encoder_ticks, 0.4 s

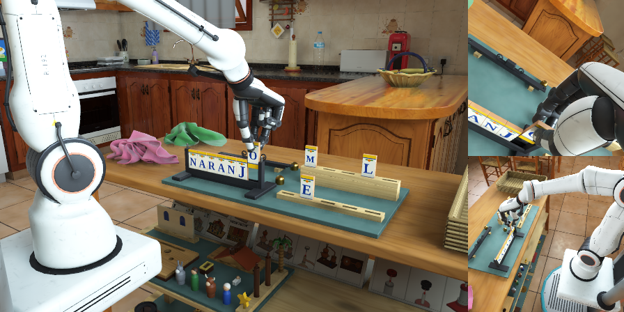R joints 21 -10 128 19 30 -46, 544 -112 147, 5 0 -100, 100 -5 5, 3, tips 21 53 176, 34 77 179, 9 78 178, -14 60 80, -31 60 72. Torso joints 395. Camera -351 -650 425, 79 54 -29, 56 -83 -1
2282,1940,3501,2269,2388,1525,3,21,53,176,34,77,179,9,78,178,-14,60,80,-31,60,72,395

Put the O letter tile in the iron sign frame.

2282,1968,3538,2370,2316,1453,0,22,63,173,33,71,177,8,74,176,-14,60,79,-30,59,72,395
